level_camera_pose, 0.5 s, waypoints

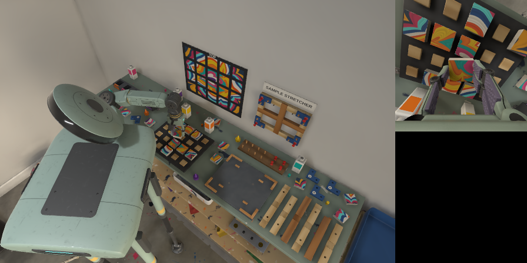R -158 1079 891, -1 100 0, -95 -1 31, 49. Base. Camera 1162, -3 77 64, 100 4 0
R461770473499600500405499531049 B500500500

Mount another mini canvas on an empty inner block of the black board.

R476772467500600500422500562041
